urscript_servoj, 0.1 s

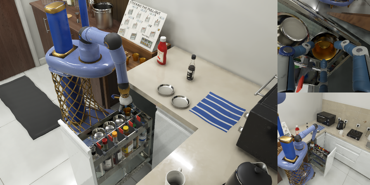R joints 29 68 11 119 37 -8 -131, 378 -75 268, 3 9 -100, 34 93 10, 51, tips 0 -32 147, 30 18 146, -30 17 147. Torso joints 579. Base. Camera 980 -1163 1480, -33 69 -65, 90 43 1
servoj([0.5007, 1.1798, 0.1892, 2.0852, 0.6388, -0.1312, -2.2785])
rq_move(163)
set_thumb([0.000, -0.032, 0.147])
set_index([0.030, 0.018, 0.146])
set_middle([-0.030, 0.017, 0.147])
set_torso([0.579])
set_base([0.000, 0.000, 0.0000])

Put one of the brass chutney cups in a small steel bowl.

servoj([0.5048, 1.1895, 0.1941, 2.0817, 0.6340, -0.1396, -2.2769])
rq_move(190)
set_thumb([0.000, -0.026, 0.145])
set_index([0.021, 0.013, 0.144])
set_middle([-0.021, 0.013, 0.144])
set_base([0.000, 0.000, 0.0001])
